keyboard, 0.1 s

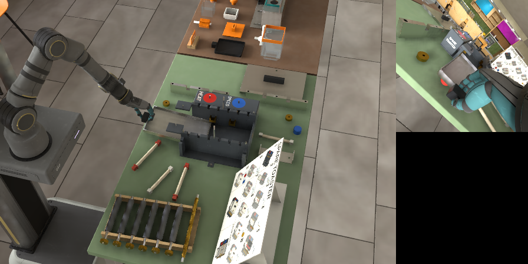R -255 1403 1261, 9 100 -1, 96 -9 -25, 23, tips 13 23 104, 17 58 105, 3 58 105. Base. Camera 1458, -2 77 64, 100 3 0

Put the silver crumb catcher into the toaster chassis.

> d10 f1 s3 x15
